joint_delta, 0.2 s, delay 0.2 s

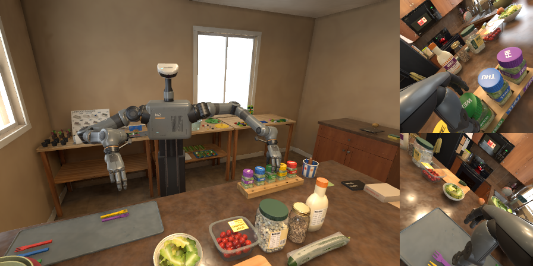R joints 17 68 -20 133 53 -69 34, 521 -216 204, 1 1 -100, 94 35 1, 70, tips 17 3 124, 27 90 125, 6 90 125, -13 40 67. L joints -64 70 45 110 97 -41 -20, 326 615 129, 1 -1 -100, -100 2 -1, 70, tips 17 -3 124, 27 -90 125, 6 -90 125, -13 -40 66. Torso joints 786. Base. Camera 1322 38 701, -94 12 -32, 13 99 1

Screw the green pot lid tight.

R499500500500500500500501t500500500i500500500m500500500r500500500 L500500500500500500500486t500493500i500506500m500508500r500500500 B500500500
